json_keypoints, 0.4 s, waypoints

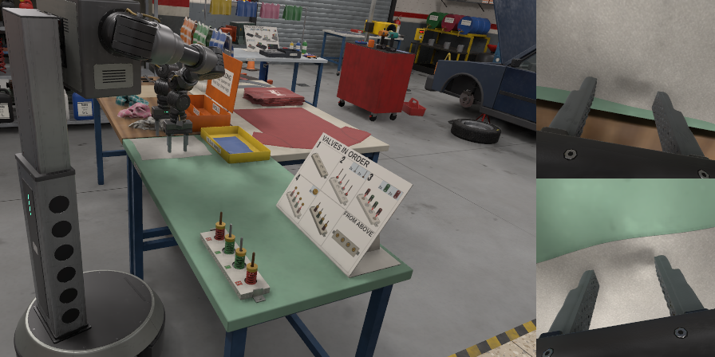R 420 72 32, 0 0 -100, -97 26 0, 56. L 474 267 33, 0 0 -100, -96 26 0, 56. Base. Camera -495 -1384 697, 65 64 -41, 73 -67 11
{"right": {"points": [419.8, 72.2, 151.8, 456.3, 62.1, 31.8, 382.8, 81.8, 31.9]}, "left": {"points": [473.3, 266.7, 153.4, 436.9, 276.6, 33.3, 510.3, 256.6, 33.5]}, "base": [0.0, 0.0, 0.000]}

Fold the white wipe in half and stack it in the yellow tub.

{"right": {"points": [420.0, 72.4, 133.0, 456.5, 62.4, 13.0, 383.1, 82.1, 13.1]}, "left": {"points": [473.3, 266.6, 134.2, 436.9, 276.4, 14.1, 510.3, 256.4, 14.3]}}
